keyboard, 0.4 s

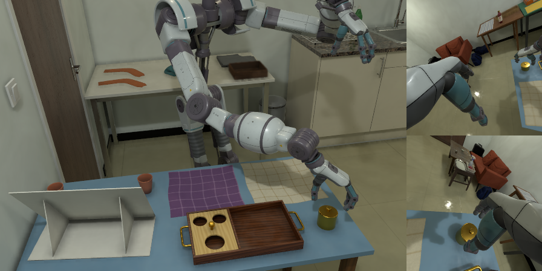R 418 833 960, -1 100 1, 92 1 -38, 88, tips 21 4 154, 30 112 155, 6 112 155. L 562 438 1360, 0 100 0, -60 0 80, 119, tips 22 14 152, 30 -130 154, 6 -130 154. Base. Camera 944, -2 50 87, 100 4 0

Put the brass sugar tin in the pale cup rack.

R> f30 s6 x1
